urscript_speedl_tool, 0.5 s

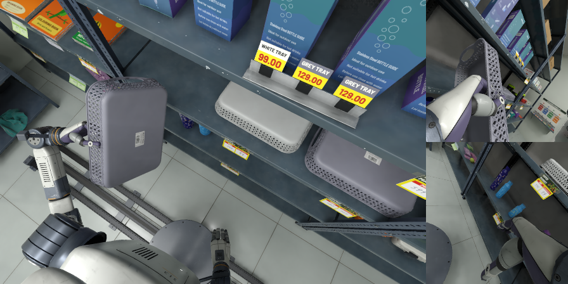R 0 1085 -90, 4 99 9, -8 -9 99, 96, tips 15 -12 123, 21 106 124, 4 106 125, -13 107 122, -28 104 102. L -374 689 237, 81 10 -58, -58 32 -75, 0, tips 30 -52 120, 19 -57 126, 5 -41 121, -12 -47 119, -27 -50 109. Base. Camera 1767, -2 94 34, 100 2 0

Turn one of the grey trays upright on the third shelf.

speedl(in_tool([0.000, 0.000, 0.000, 0.00, 0.00, 0.00]), a=5) # right
rq_move(0) # right
set_thumb([0.000, 0.000, 0.000]) # right
set_index([0.000, 0.000, 0.000]) # right
set_middle([0.000, 0.000, 0.000]) # right
set_ring([0.000, 0.000, 0.000]) # right
set_little([0.000, 0.000, 0.000]) # right
speedl(in_tool([0.020, -0.022, 0.001, 0.02, -0.75, 0.15]), a=5) # left
rq_move(254) # left
set_thumb([0.000, 0.000, 0.000]) # left
set_index([0.000, 0.000, 0.000]) # left
set_middle([0.000, 0.000, 0.000]) # left
set_ring([0.000, 0.000, 0.000]) # left
set_little([0.000, -0.002, 0.000]) # left
set_base([0.000, 0.000, 0.000])
